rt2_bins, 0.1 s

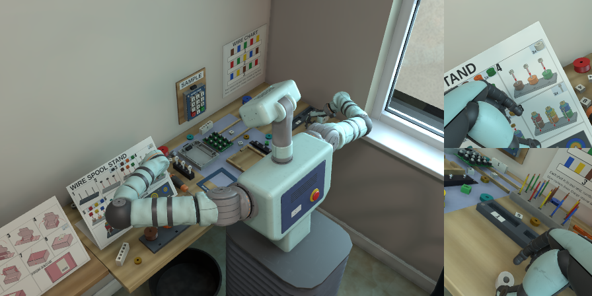R 325 -635 32, -5 31 -95, 98 18 0, 21, tips 13 16 104, 13 63 105, 5 37 62. L 509 180 177, 6 -30 -95, -99 -17 0, 24, tips 12 -14 105, 13 -65 106, 5 -36 62. Base. Camera -566 881 1441, 52 -53 -67, -71 -70 0

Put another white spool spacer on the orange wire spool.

0 128 129 125 128 128 128 208 128 131 127 128 125 127 128 128 127 128 128 128 128 128 128 179 128 128 128 128 128 128 128 128 128 128 128 128
